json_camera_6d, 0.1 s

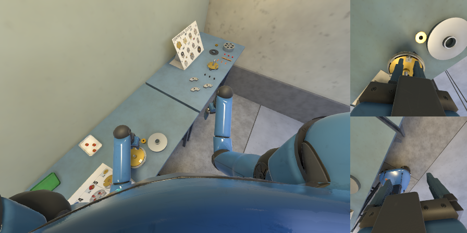R 246 -3 832, 0 50 86, 99 -14 8, 94. L -252 190 808, 0 50 86, 100 6 -3, 29. Base. Camera 895, 0 -51 -86
{"right": {"position": [0.246, -0.003, 0.832], "rotation": [-0.165, -0.851, 0.498, 0.986, -0.143, 0.083], "gripper": 0.094}, "left": {"position": [-0.252, 0.190, 0.808], "rotation": [0.064, -0.862, 0.504, 0.998, 0.055, -0.032], "gripper": 0.029}, "base": [0.000, 0.000, 0.000]}

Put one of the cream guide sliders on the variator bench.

{"right": {"position": [0.246, -0.003, 0.832], "rotation": [-0.165, -0.851, 0.498, 0.986, -0.143, 0.083], "gripper": 0.094}, "left": {"position": [-0.251, 0.200, 0.824], "rotation": [0.072, -0.861, 0.503, 0.997, 0.063, -0.036], "gripper": 0.029}, "base": [0.000, 0.000, 0.000]}
